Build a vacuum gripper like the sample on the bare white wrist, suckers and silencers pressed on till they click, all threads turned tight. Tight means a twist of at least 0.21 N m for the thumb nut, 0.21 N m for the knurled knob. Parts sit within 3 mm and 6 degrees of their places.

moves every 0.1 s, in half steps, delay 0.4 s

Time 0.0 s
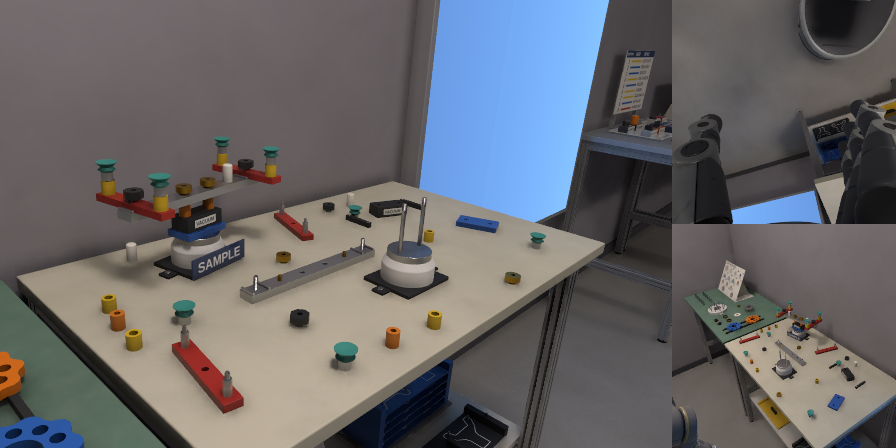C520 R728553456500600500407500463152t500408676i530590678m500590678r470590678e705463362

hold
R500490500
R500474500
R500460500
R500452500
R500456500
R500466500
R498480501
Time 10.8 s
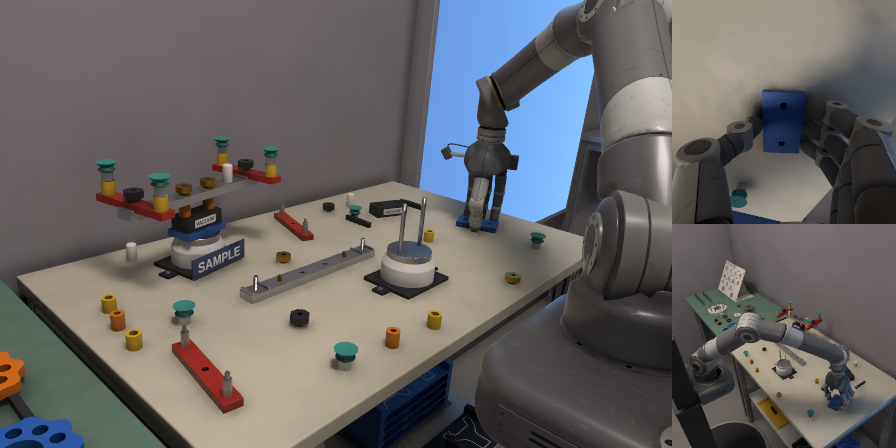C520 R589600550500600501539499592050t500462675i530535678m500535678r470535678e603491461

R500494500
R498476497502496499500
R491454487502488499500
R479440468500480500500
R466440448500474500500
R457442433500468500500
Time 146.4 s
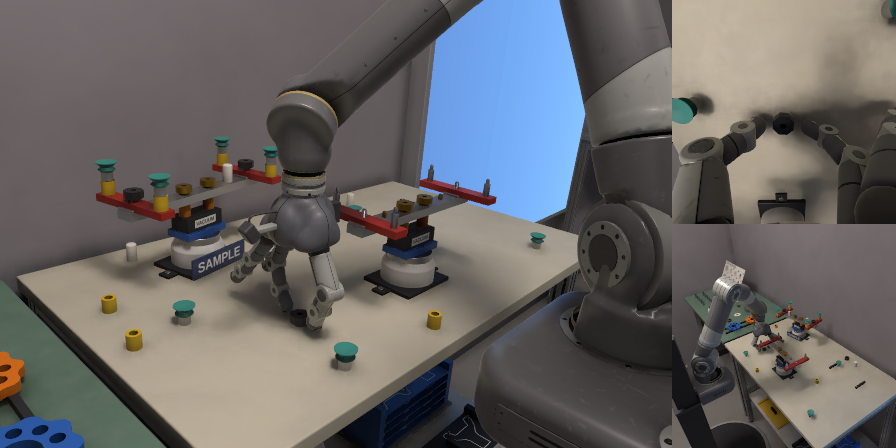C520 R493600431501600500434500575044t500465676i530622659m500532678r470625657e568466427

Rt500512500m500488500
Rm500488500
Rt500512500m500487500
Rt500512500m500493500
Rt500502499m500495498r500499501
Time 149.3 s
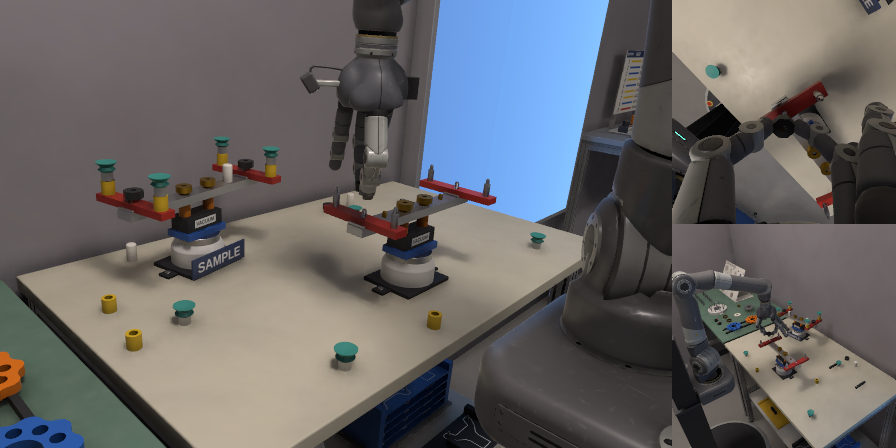C520 R516556451499600500488500599022t500475675i530606672m500521678r470599675e579456381

hold
R500504500
R500510500
R500512500
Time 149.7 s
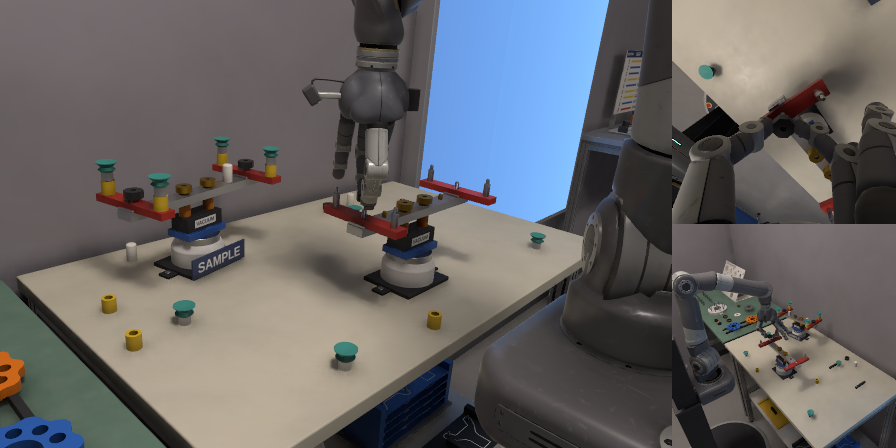C520 R516558451500600500489500599022t500475675i530606672m500521678r470599675e579455382

R500510500
R500510500
R500510500
R500510500
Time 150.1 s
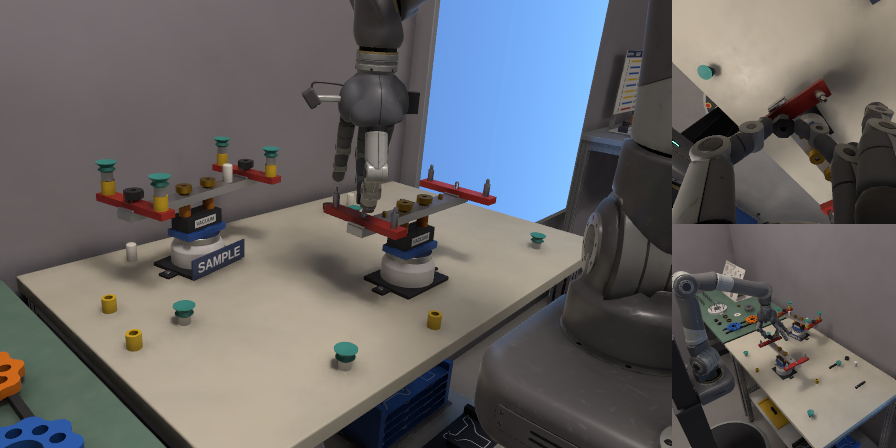C520 R516560451500600500489500599022t500475675i530606672m500521678r470599675e579455383

R500506500
hold
hold
R501502502500534500500
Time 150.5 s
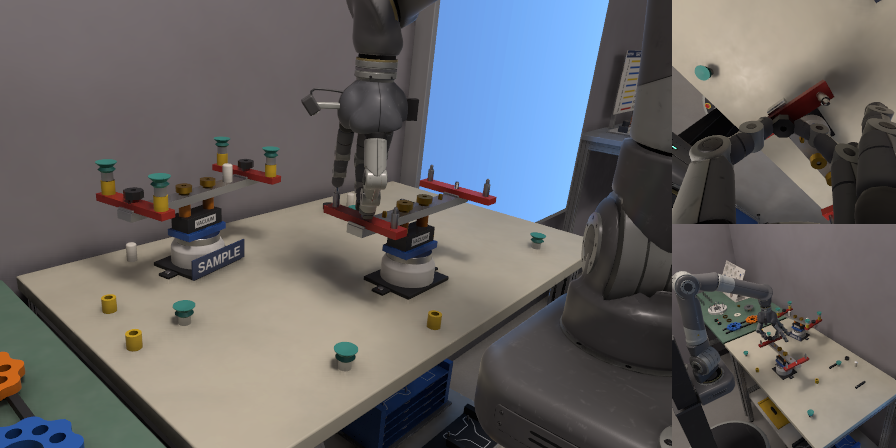C520 R516562451500600500489500599022t500475675i530606672m500521678r470599675e579455385

R501502502500568500500
R500502500500578500500
R500502500500572500500
R500502500500546500500
hold
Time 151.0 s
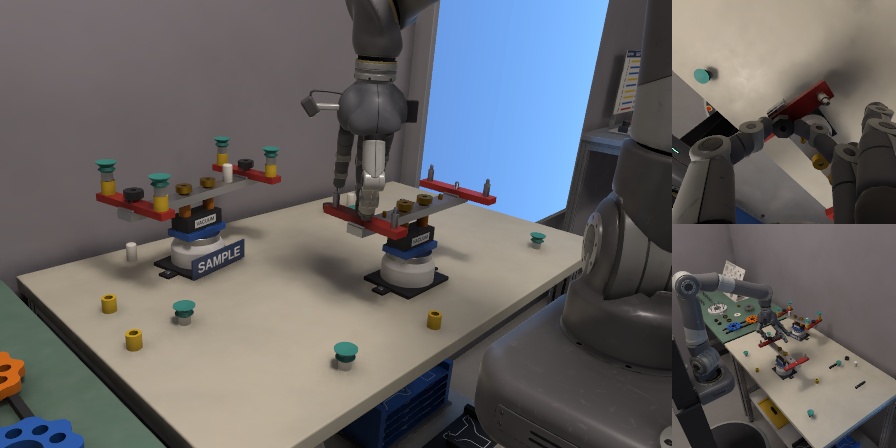C520 R516562451500600500514500599022t500475675i530606672m500520678r470599675e579455385

hold
hold
Rt500506498m500491497
Rt500499500i500501500m500499500
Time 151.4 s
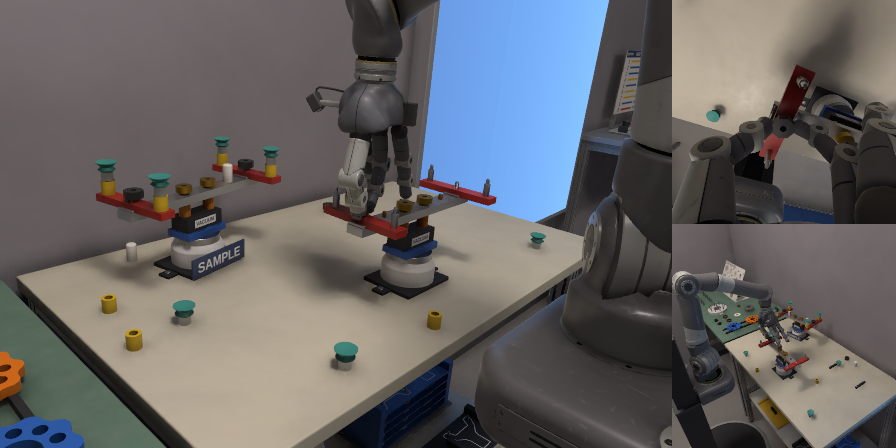C520 R516562451500600501547499588022t500475675i530606672m500520678r470599675e579455384

Rt500498500m500501500
Rt500497500m500502500
Rt500496500i500501500m500504500
R501502502499500503500t500492500i500505497m500510500r500507496
R503500508498500501500i500512492m500510500r500514491
R503498512499496498500m500507500r500514491
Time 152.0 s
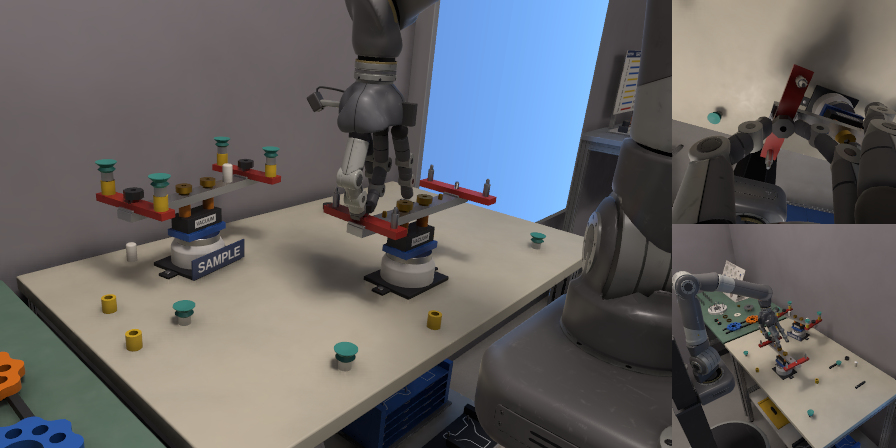C520 R516562451500600501547499588026t500473675i530606672m500522678r470599675e579455384

R502500511499474498500r500514491
R501500502500452500500i500505496r500513490
R500498500500464500500i500505496r500510492
R500500500i500505496
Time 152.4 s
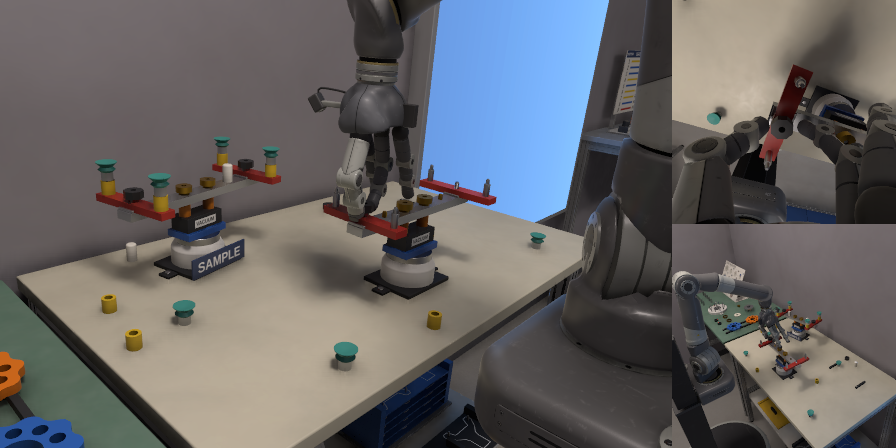C520 R516562452499600500547500589041t500467676i530613667m500531678r470608670e580455387

Ri500505496r500505496
Ri500505495
R498498501i500505496
R491500508503500501500i500504496
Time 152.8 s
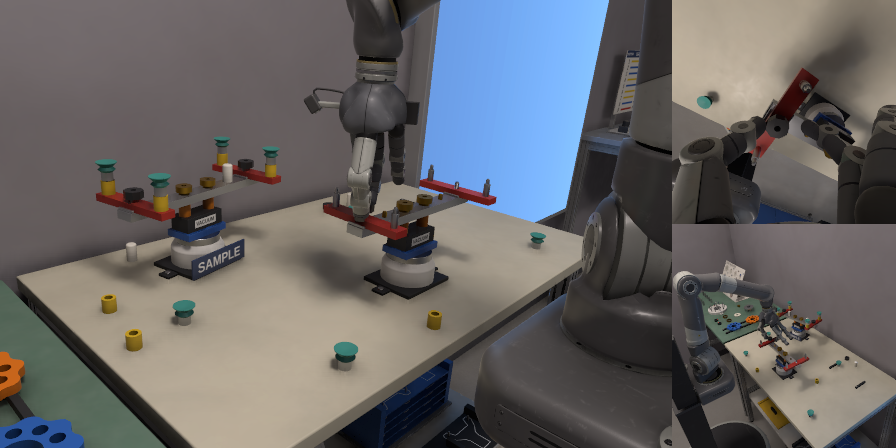C520 R516562453500600500524500597044t500465676i530618663m500532678r470621660e580455388

R485500517r500502498
R482500521t500501500i500505496
R487500525t500502500
R492500529
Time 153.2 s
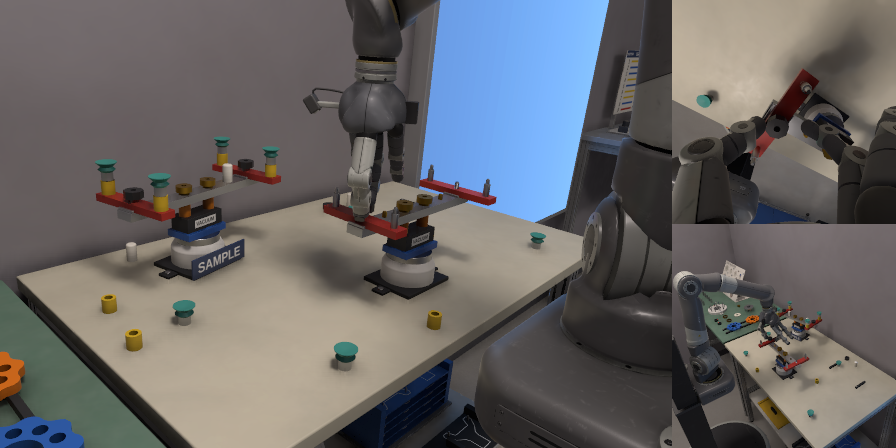C520 R516563453500600500524500597045t500464676i530621660m500532678r470623659e580455389

R500500529500500500500t500505500i500501499e514504543
R508500528
R516500525t500507499r500503497
R523500521t500508499
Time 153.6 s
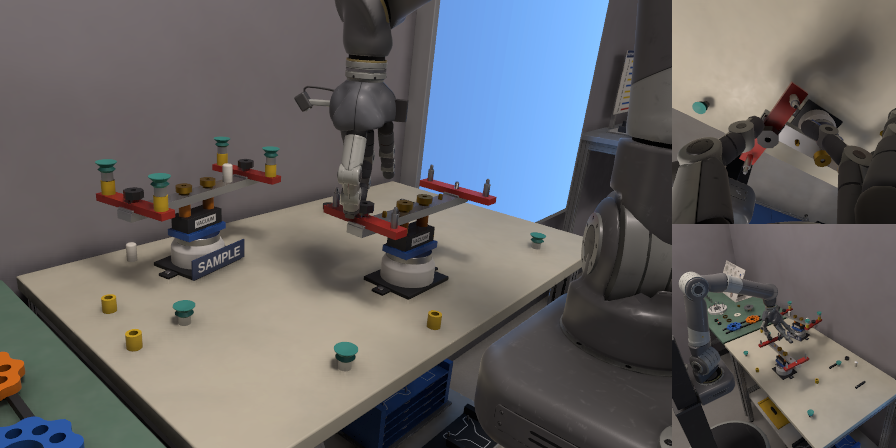C520 R512562458500600500524500597048t500461676i530625657m500532678r470623659e582456399

R531502518t500509499
R537502509t500508499
R532500498t500503499
R527502490t500499500
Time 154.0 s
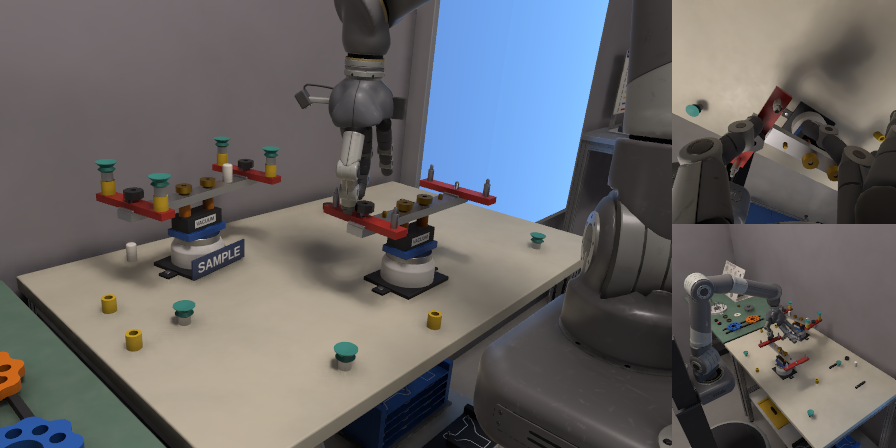C520 R513562463499600501525500597046t500463677i530625657m500532678r470623659e584456403

R526502485t500496500
R523500480t500494501
R515502476t500493501
R507502474t500492502
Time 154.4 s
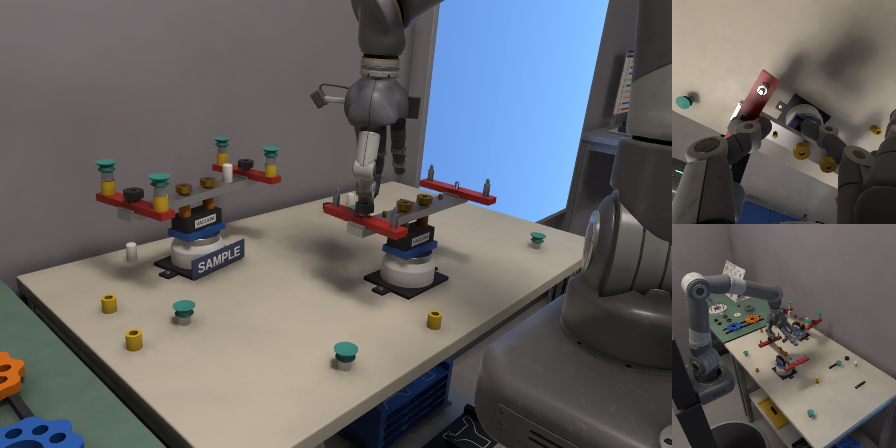C520 R520562464500600500524500597036t500473674i530625657m500532678r470622659e583456398

R502502470t500490502
R492502469t500488502
R485502469t500487502
R478500476t500487502
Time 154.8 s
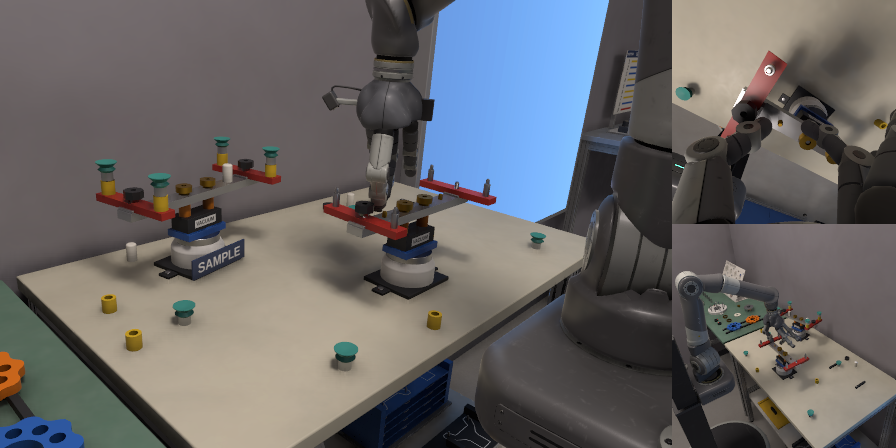C520 R524562460500600501524499597036t500473674i530625657m500532678r470622659e580455388

R469500482t500488502
R470502491
R475500497
R476500504t500503500
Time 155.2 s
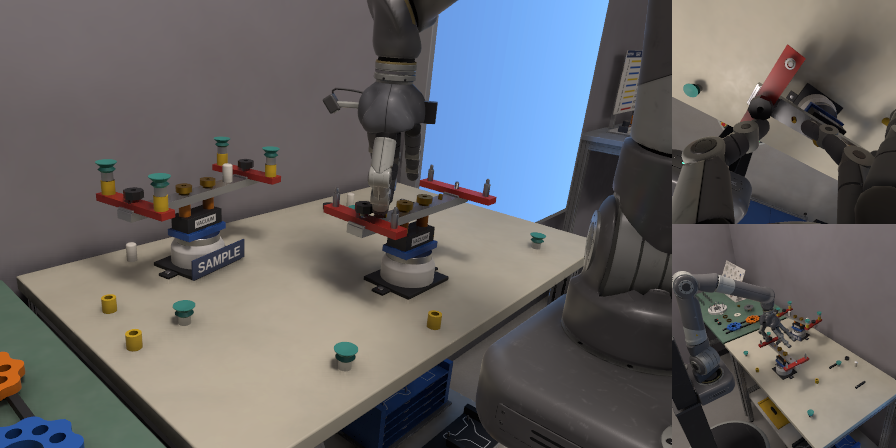C520 R521562454500600501523499597047t500462676i530625657m500532678r470622659e578455383

R478500510t500506499
R482500516t500507499
R487500520
R492500524t500506499e517506549
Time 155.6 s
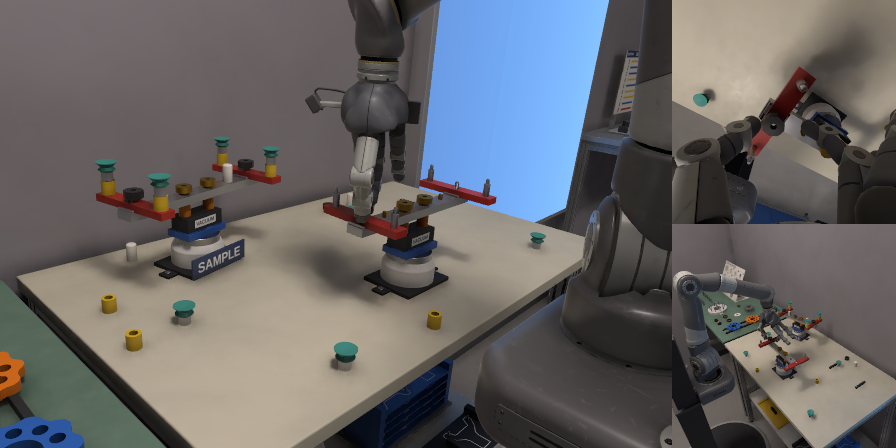C520 R516562454500600500524500597051t500458677i530625657m500532678r470622659e580455389

R498500527t500506499e515506542
R507500529t500507499e511504528
R513500525t500508499e507502515
R523500521e504500500
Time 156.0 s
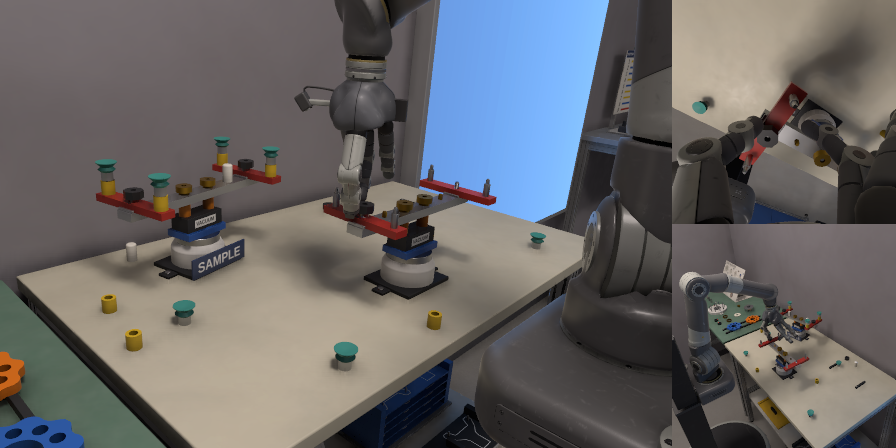C520 R512563458500600500524500597048t500461676i530625657m500532678r470622659e584456400

R531500515t500509499
R533500507
R531502499t500501500
R528502492t500498500
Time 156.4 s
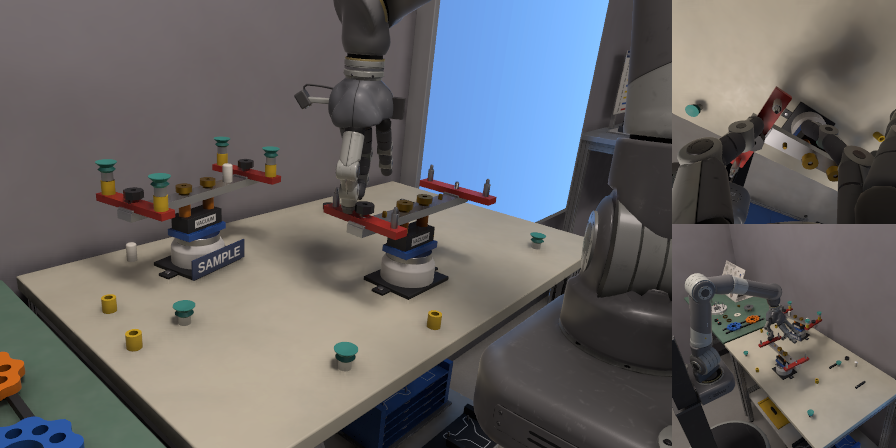C520 R513563463500600501525499597044t500465676i530625657m500532678r470622659e585457405

R526500485t500496501
R520500480t500494501
R515502476t500493501
R507502474t500491502
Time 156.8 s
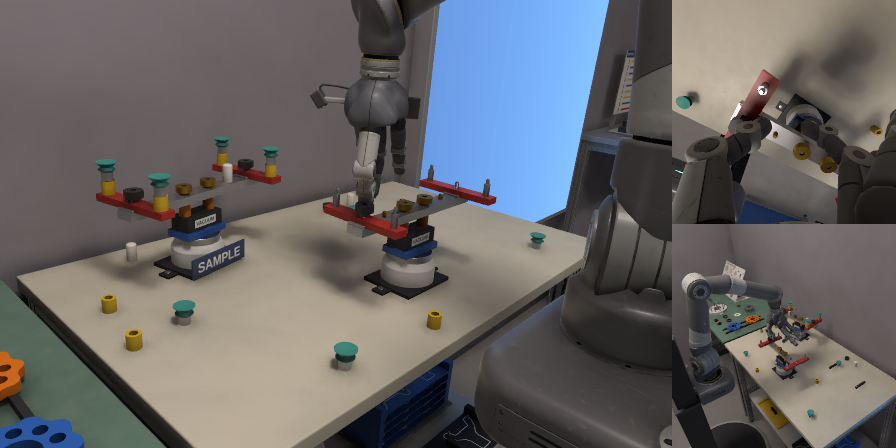C520 R521562464500600500524500597037t500472675i530625657m500532678r470622659e584456398

R500502471t500490502
R492502469t500489502
R485502469t500487502e482504469
R477500475t500487502
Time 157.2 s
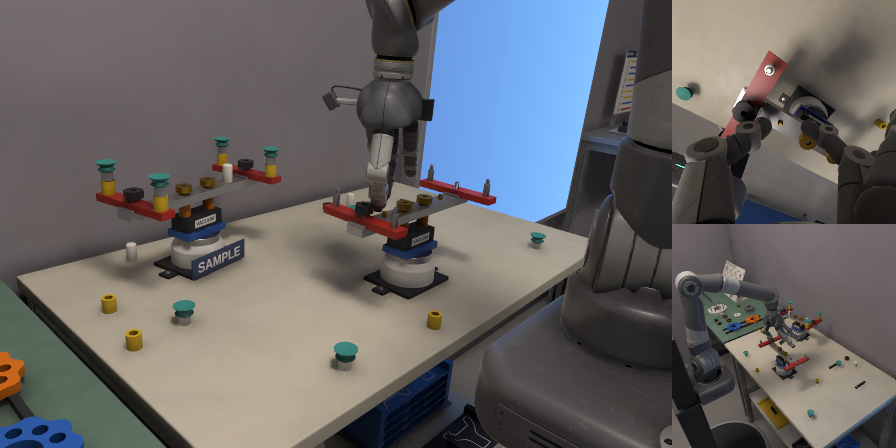C520 R524562460500600501524499597037t500472674i530625657m500532678r470622659e579455387

R469500482t500487502
R471502492
R477500498t500497501
R486500500t500505500
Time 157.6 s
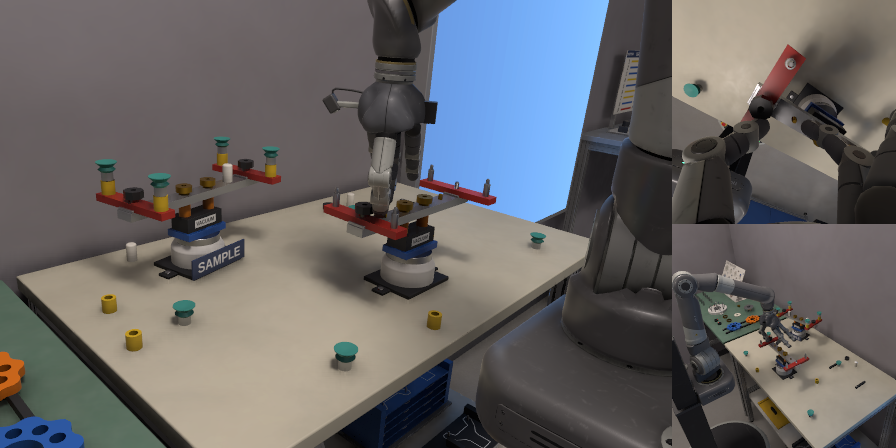C520 R521562454500600501523500597047t500462676i530625657m500532678r470622659e576456381

Rt500507499
Rt500507499
hold
Rt500503499
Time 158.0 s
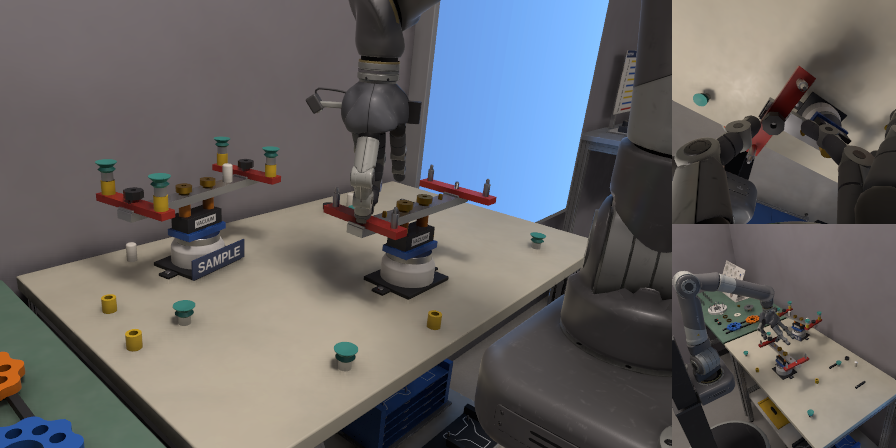C520 R516563454500600500524500597050t500459677i530625657m500532678r470622659e578456386

R492500505t500504499
R483500511
R481498519t500504499
R486498523e538506578
R491500527t500506499
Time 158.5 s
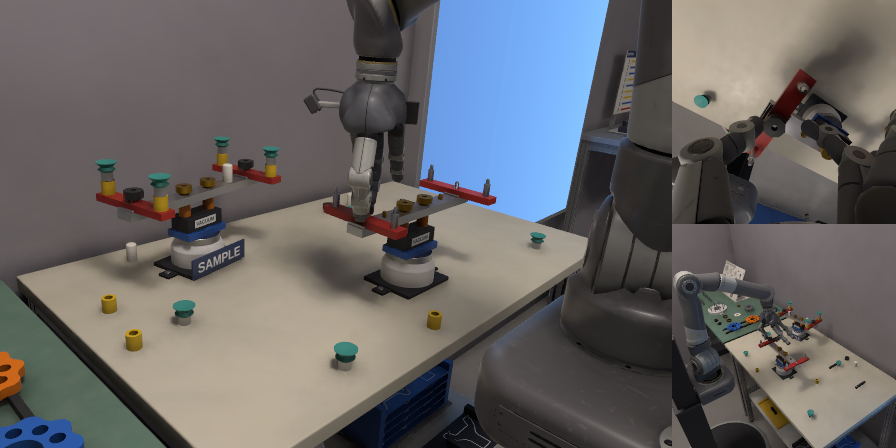C520 R516563453500600500524500597046t500463676i530625657m500532678r470622659e579455388

R500500529
R507500529t500507499
R516502525t500508499
R523502521
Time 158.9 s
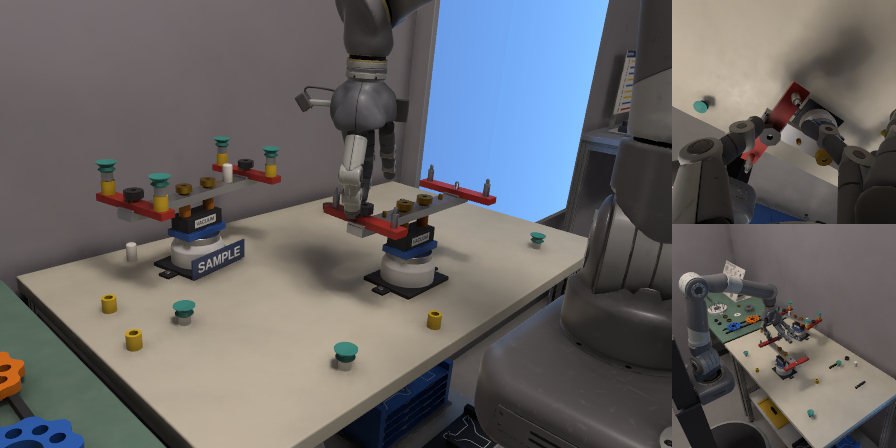C520 R512562458500600500524500597047t500462676i530625657m500532678r470622659e586456403

R532502517
R531500508
R528500499
R526500493t500498500
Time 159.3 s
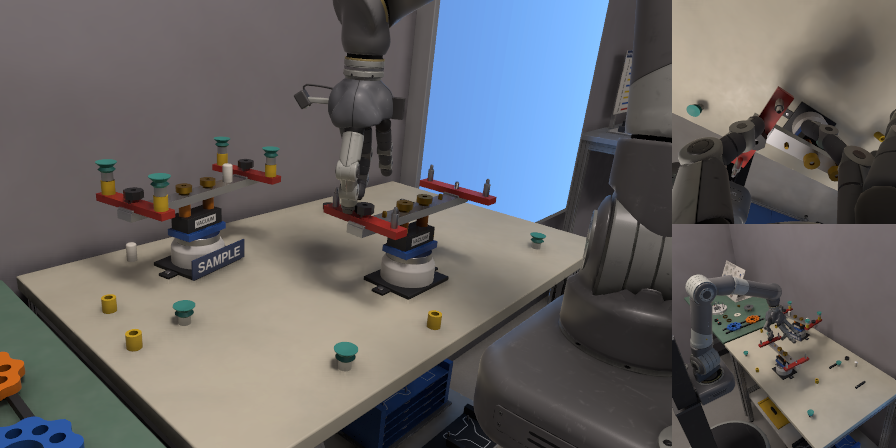C520 R513562462500600500525500597044t500465676i530625657m500532678r470622659e588457407

R526502485t500496501
R520502480t500494501
R514502477t500494501
R507502474t500492501
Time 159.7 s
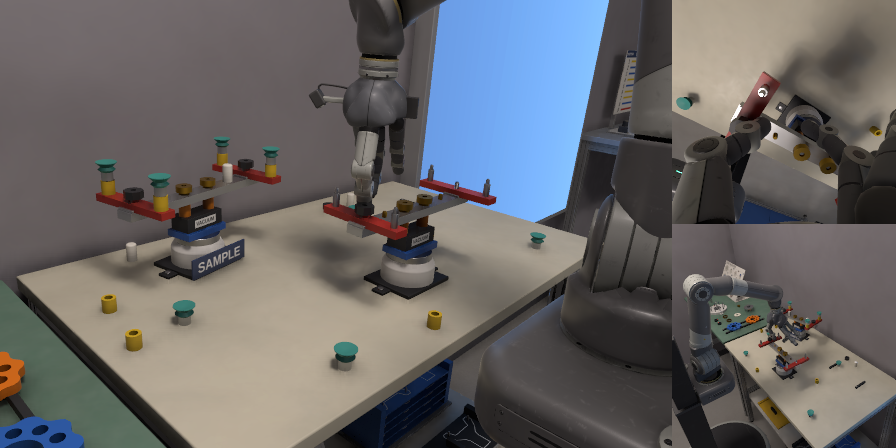C520 R519562464500600500524500597037t500472675i530625657m500532678r470622659e586456400

R500500471t500490502
R492500472t500489502
R484500472t500488502e495500482
R478500476t500488502e505498497
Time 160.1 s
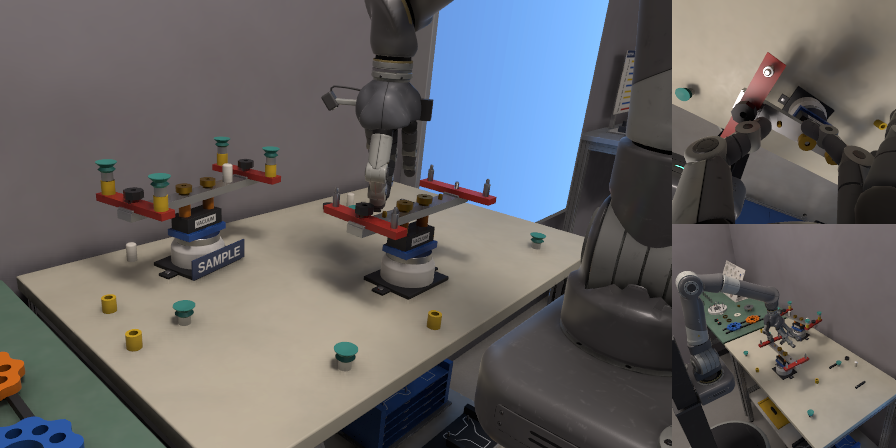C520 R523562461500600501524499597037t500472674i530625657m500532678r470622659e576456384

R472498482t500489502e509498506
R482490488e505500497
R495484489e502502484
R494492487t500504500e504500495
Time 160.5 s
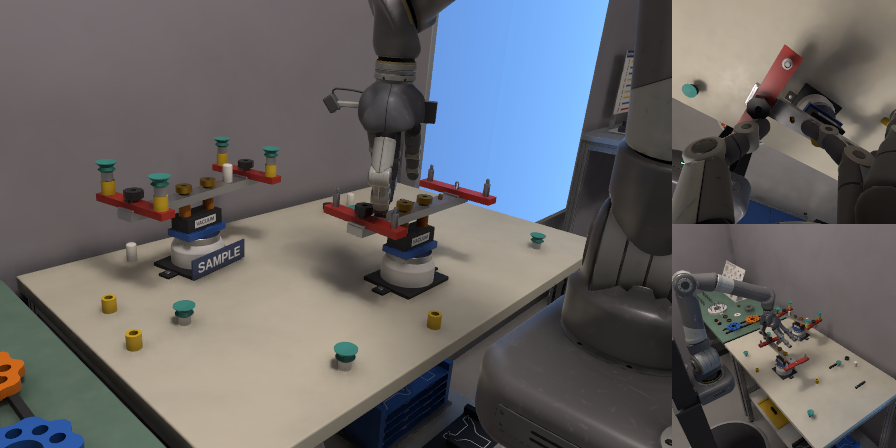C520 R523562455500600501524500597043t500466675i530625657m500532678r470622659e574456379

R486504490t500506499e510498512
R484512494t500506499
R484512494500492500500t500504499
R490506495500456500500
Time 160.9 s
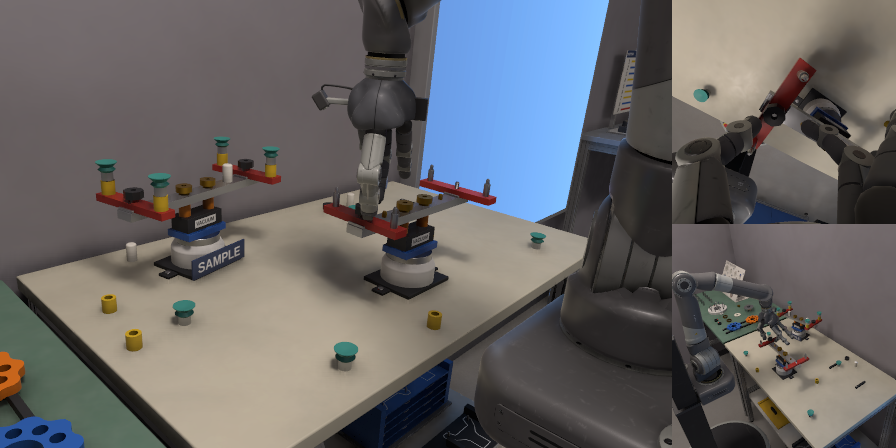C520 R519560452500600501524499597051t500458677i530625657m500533678r470623659e575456378

R496502498500418500500
R500500500500404500500t500501500
R502500499500408500500
R500500500500442500500
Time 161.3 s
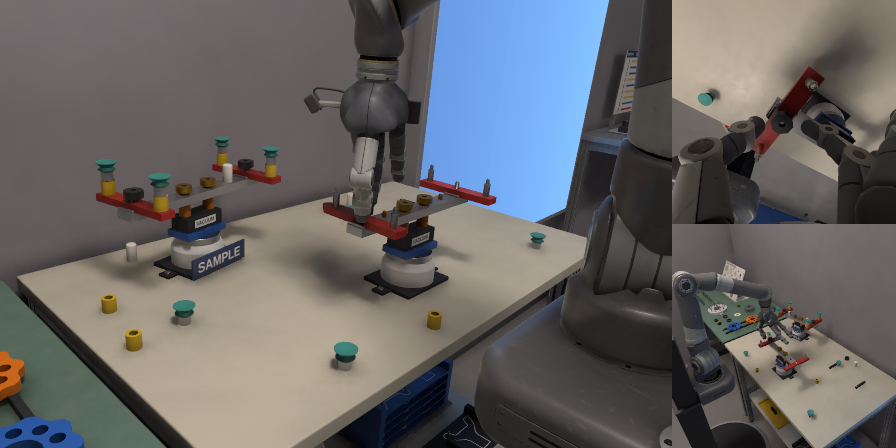C520 R516562450500600501510499600045t500464676i530625657m500532678r470623659e577456382

R500500500500480500500
hold
R501500502500500500500
hold
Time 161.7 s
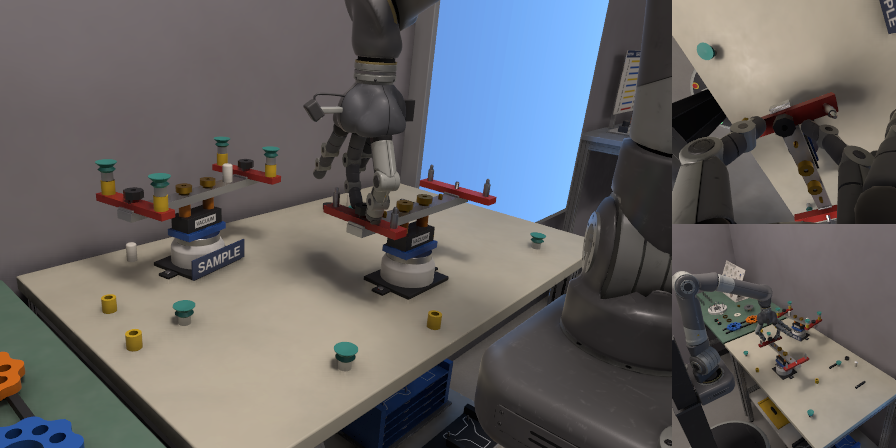C520 R516563450500600501450499586044t500465676i530625657m500532678r470623659e579455384

hold
Rt500503500m500496500r500502498
Rt500512500m500488500
Rm500488500
Rt500512500m500488500
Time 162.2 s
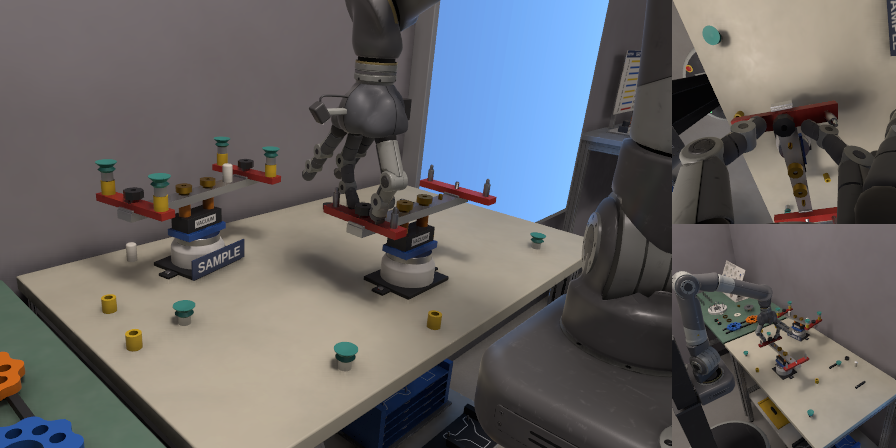C520 R516563451500600501448499586044t500465676i530625657m500532678r470623659e579455384

Rt500512500
Rt500506497i500498502m500488495r500502498
R500500500t500514493i500494505m500474488r500498501
Rt500522489i500493506m500463480r500494504
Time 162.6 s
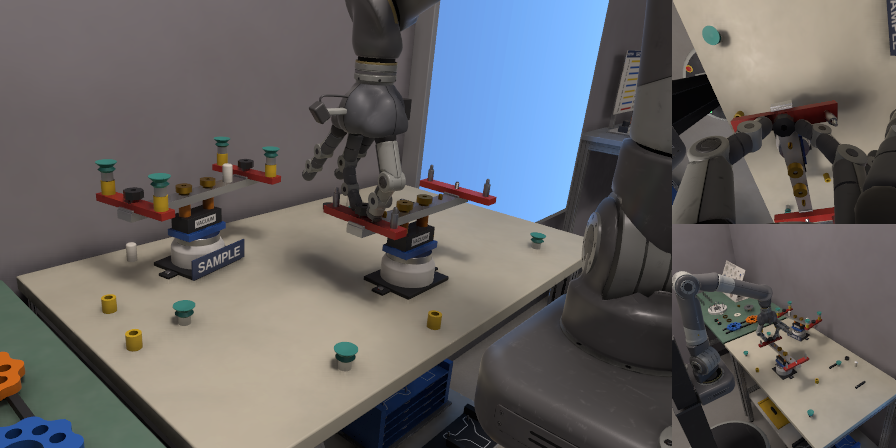C520 R516563451500600501448499586025t500475676i530625657m500523679r470622660e579455384

R502500499500504500500t500522490i500493506m500465482r500493506
R502498499500526500500t500523491i500492506m500464483r500495504
R502498499500554500500i500492506r500497502
R502498499500566500500i500492506r500497502e490500492
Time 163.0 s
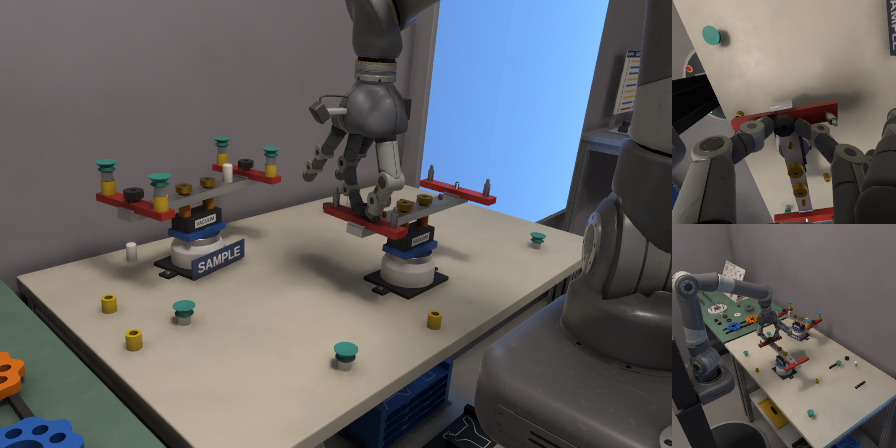C520 R516563451500600501449499586022t500476675i530619662m500521678r470614666e579455384

R499498498500568500500i500492505r500497502
R500498500498568501500i500493504r500497502
R500498500498568501500i500497502r500497502e491502489
R500498500500568500500i500495503
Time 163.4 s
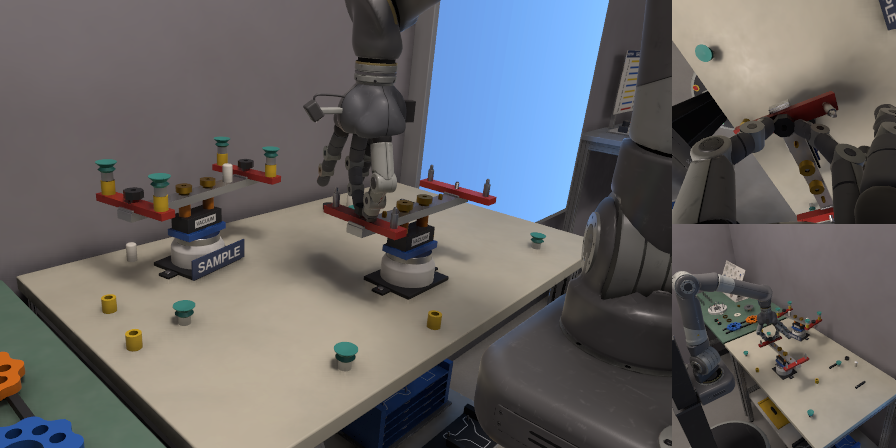C520 R516563451500600501486499599022t500476675i530611668m500521678r470610669e578455383

R500498500500568500500
R500498500500568500500i500497501e499500498
R500498500500566500500i500499500
R500500500500500500500t500523490i500498501e500500500
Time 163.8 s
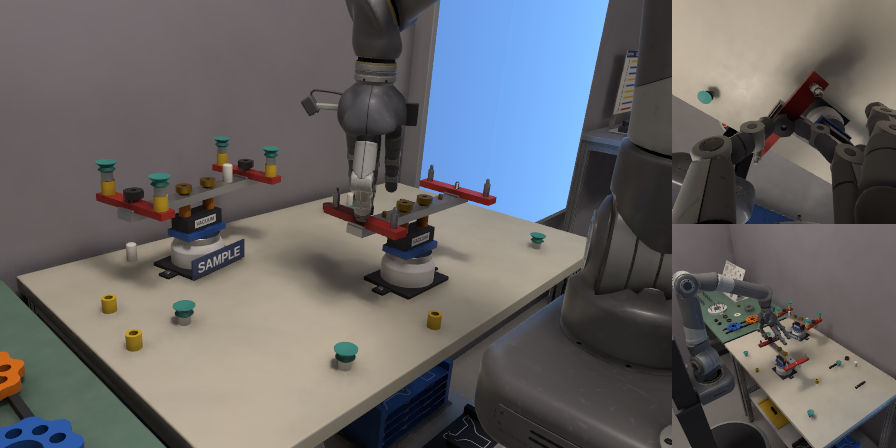C520 R516563451500600501531499595022t500476675i530606671m500521678r470607671e576456382

Ri500496502
hold
hold
Ri500498501
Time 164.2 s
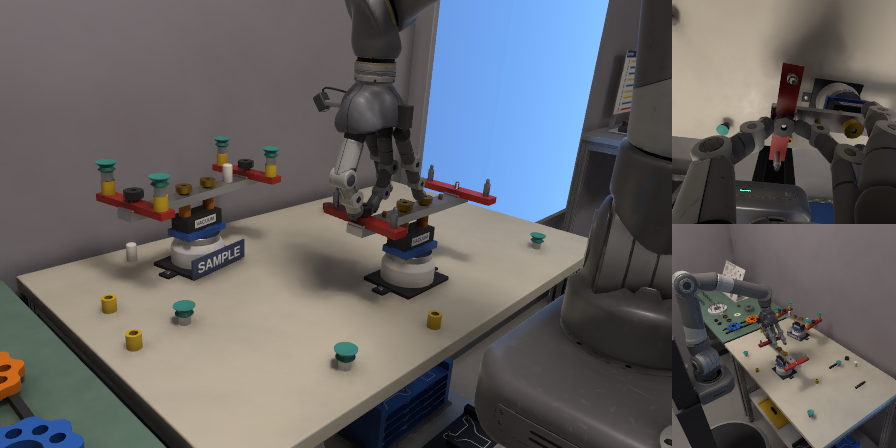C520 R516563451500600501558499582022t500476676i530602673m500521678r470607671e576456381

Rt500522491i500498501m500466483
Rt500511497i500499500m500483494
Rt500499500i500501500m500500501
Rt500498500m500501500
R500500500501500502500t500497500m500502500
Rt500497499m500503499
Rt500491500i500508495m500509500r500506496
Rt500492500i500513492m500511499r500510493
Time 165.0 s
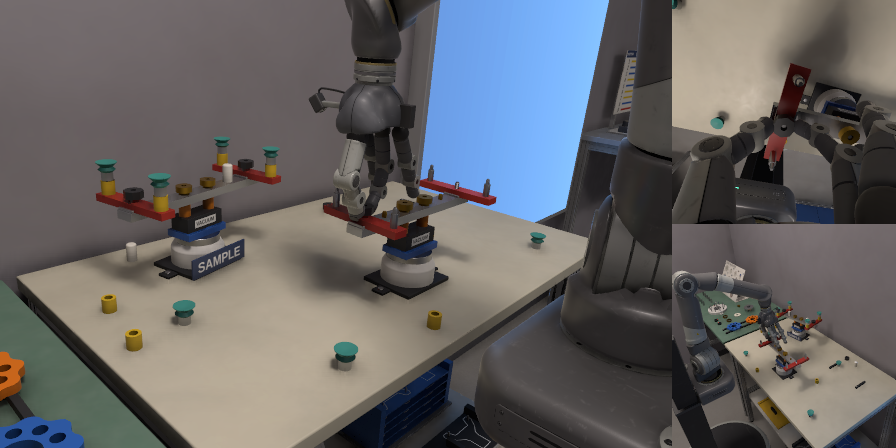C520 R516563451500600501554499584025t500474676i530599675m500523679r470607671e576456381

Ri500514491m500507500
R500486500i500515490r500507495
R500468500500502500500t500499500i500513490r500506495e505500490
R500452507500508500500i500511491m500499500
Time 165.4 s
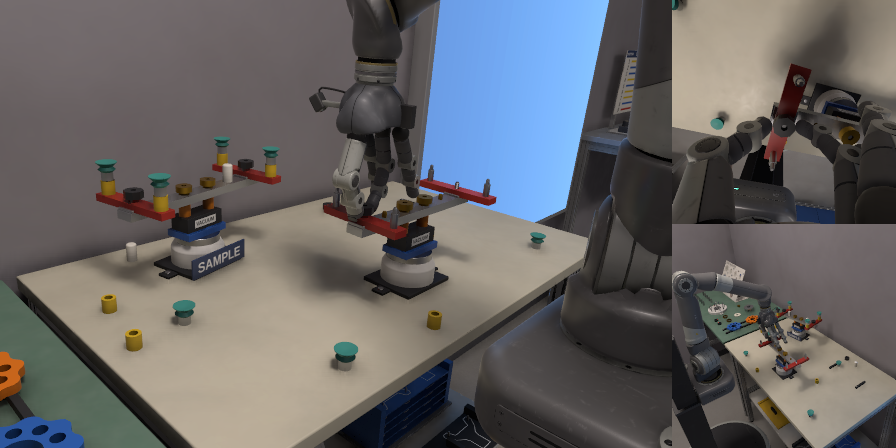C520 R516563451499600501554499584035t500470676i530602673m500528678r470609669e575456380

R499442520500514500500r500505496
R495450541500516500500r500505496
R493468559499518503500i500505496r500505496
R493486574499518503500r500505495
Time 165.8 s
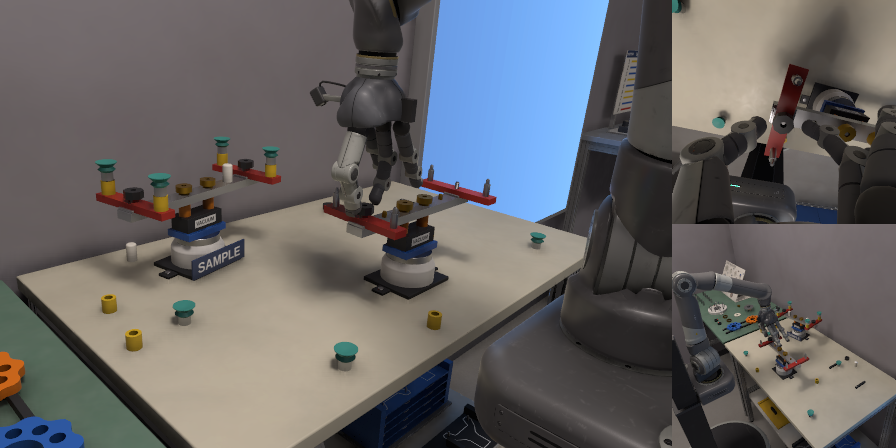C520 R516558451499600501555499583045t500465676i530620662m500533678r470617664e576456378

R493500574501518502500i500503497
R490510573503518501500e536512608
R488520581504520502500e522520605
R486530592504522502500
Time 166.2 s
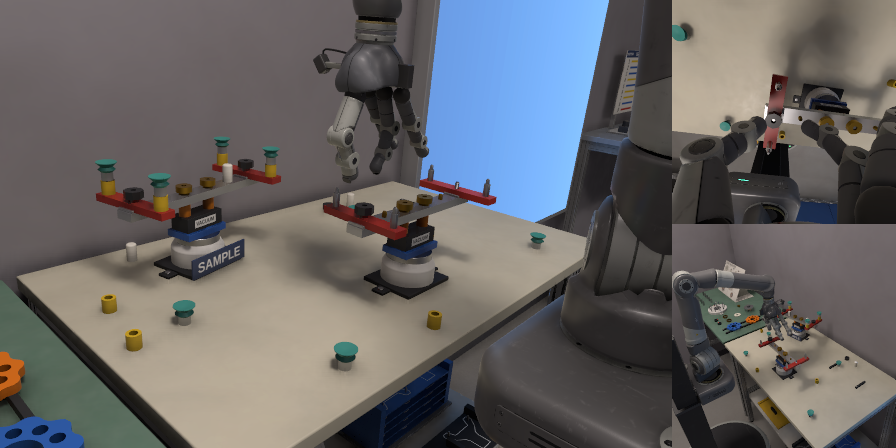C520 R515549461498600502566500576044t500465676i530623659m500533678r470622660e581455392

R488538603505524504500
R488540603505526504500
R487538599505526504500
R488540600507526503500
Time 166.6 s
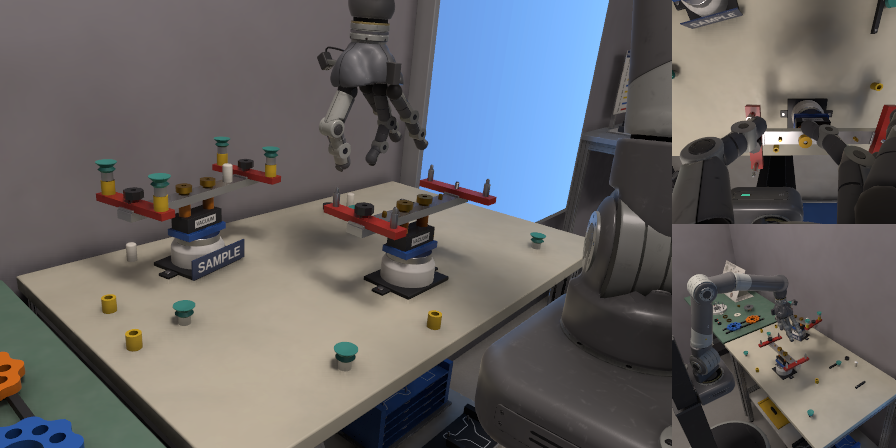C520 R512553481498600503578500563044t500465676i530625657m500533678r470625657e587460418

R487540601507526503500e481548574
R487540601507526503500e477552572
R490540602506526501500e472554563
R487538601506526501500e467556559
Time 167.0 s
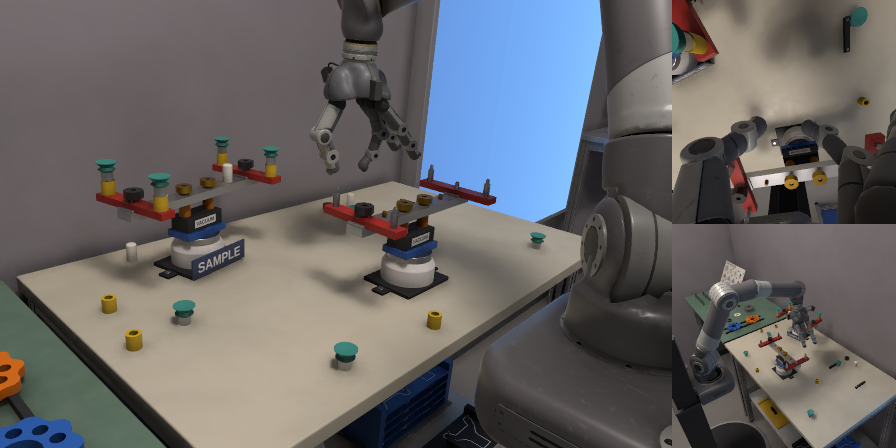C520 R510562504497600506589500546044t500465676i530625657m500533678r470625657e584469437

R487538601507526503500e463560557
R487538601507526503500e460564552
R487538601507526503500e456570550
R486538600507526500500e451578546
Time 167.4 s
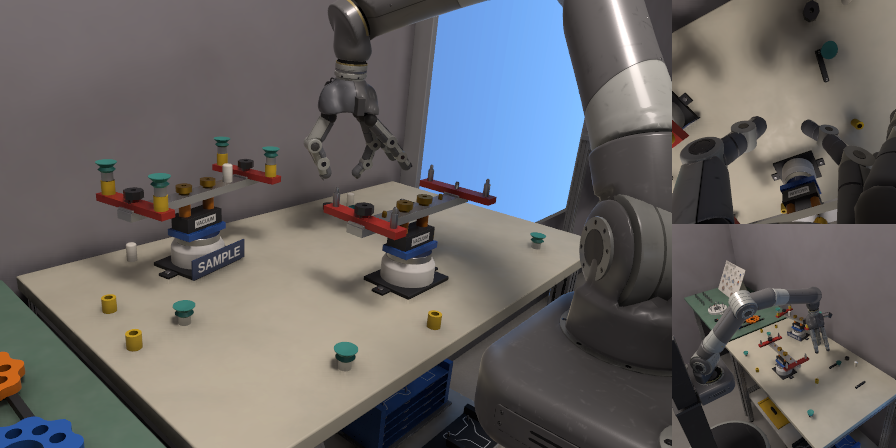C520 R507570523498600508595500530044t500465676i530625657m500533678r470625657e578482453

R488534589507522500500
R489530576506518501500
R495526551506514501500
R496528527
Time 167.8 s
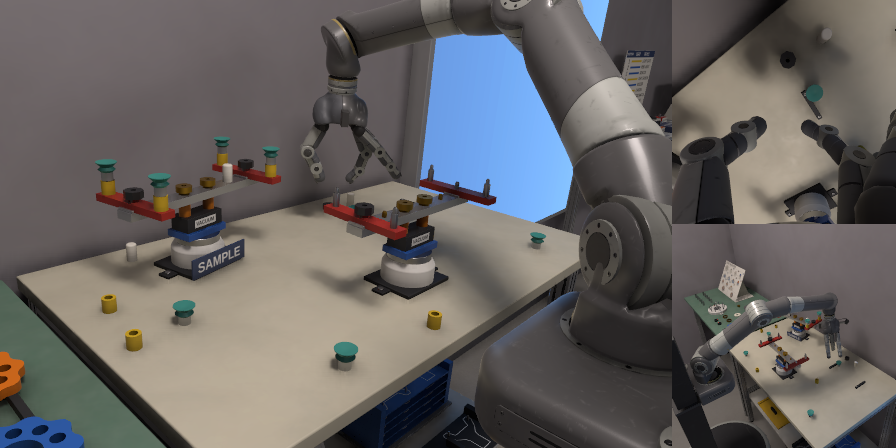C520 R505579546499599511600500510044t500465676i530625657m500533678r470625657e567499465

R498518511503502501500
hold
hold
hold
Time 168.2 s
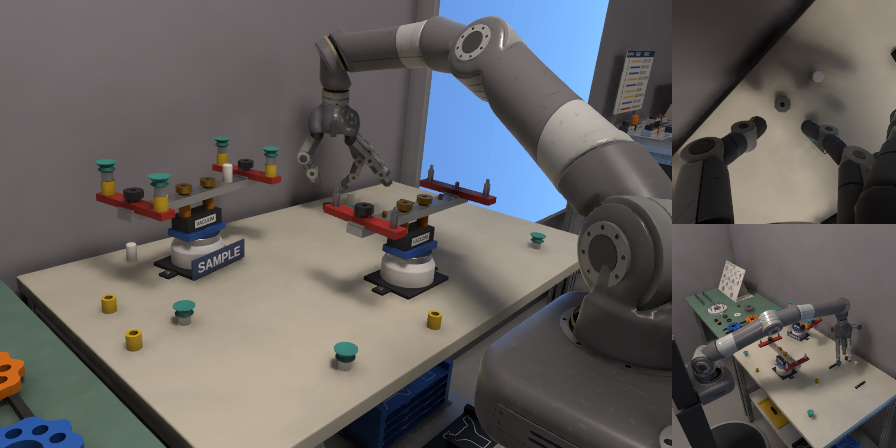C520 R503586560501599514600500497044t500465676i530625657m500533678r470625657e559512470

hold
hold
R501516502
R500532504501500502500
